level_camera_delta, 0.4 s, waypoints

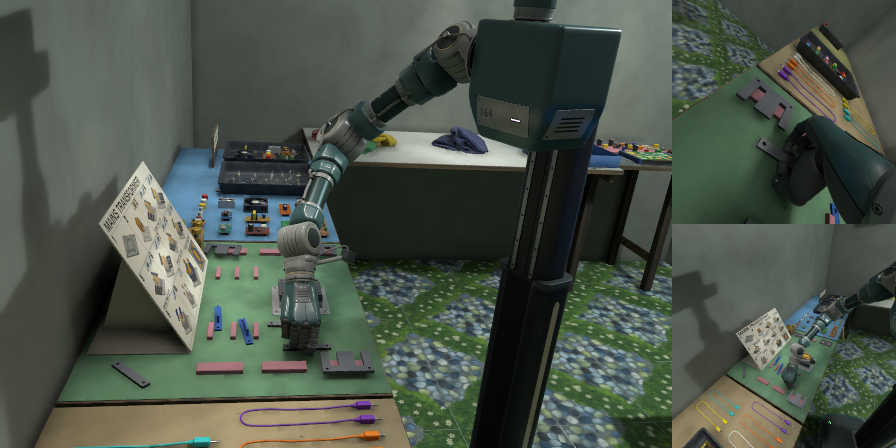R -14 648 988, -1 100 -1, 15 -1 -99, 4, tips 18 33 106, 19 59 108, 6 44 67, -10 40 59, -21 39 53. Base. Camera 644, 2 35 93, 100 -7 0

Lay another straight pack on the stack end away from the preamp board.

R497472520500500500496t500503498i501495498m500501497r500501498l500501499 B500500500
